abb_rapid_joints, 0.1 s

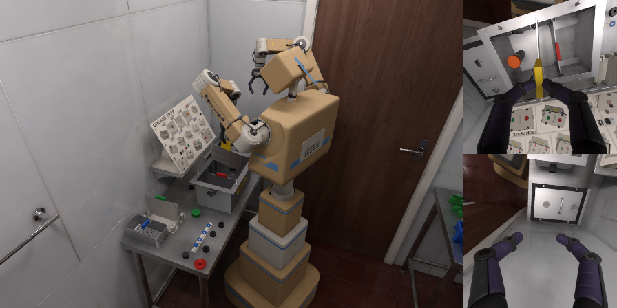R joints 143 17 -137 80 -76 53 113, 427 -281 506, 0 0 -100, 91 42 0, 55, tips 0 -36 146, 0 35 146. L joints 127 3 -115 110 -58 22 116, 341 86 355, 8 0 -100, -18 98 -1, 6, tips 0 10 145, 0 -12 146. Torso joints 644. Base. Camera -631 1056 1173, 58 -60 -55, -72 -69 0
T_ROB_R: MoveAbsJ [143.2,17.1,-137.3,80.0,-75.5,53.0,113.2], vmax, fine, tool0;
T_ROB_R: g_MoveTo 54.9;
T_ROB_R: Set_thumb [0.0,-36.1,146.0];
T_ROB_R: Set_index [0.0,35.4,146.2];
T_ROB_L: MoveAbsJ [126.5,3.5,-115.4,110.4,-57.6,22.1,116.2], vmax, fine, tool0;
T_ROB_L: g_MoveTo 5.6;
T_ROB_L: Set_thumb [0.0,10.3,145.4];
T_ROB_L: Set_index [0.0,-11.8,145.6];
Set_torso [643.9];
Set_base [0.0,0.0,0.0];

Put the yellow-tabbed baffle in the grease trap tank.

T_ROB_R: g_MoveTo 55.0;
T_ROB_L: MoveAbsJ [125.7,2.8,-115.8,109.6,-57.6,22.1,116.0], vmax, fine, tool0;
T_ROB_L: g_MoveTo 0.0;
T_ROB_L: Set_thumb [0.0,-8.9,135.3];
T_ROB_L: Set_index [0.0,18.9,127.8];
Set_base [0.0,0.1,0.0];
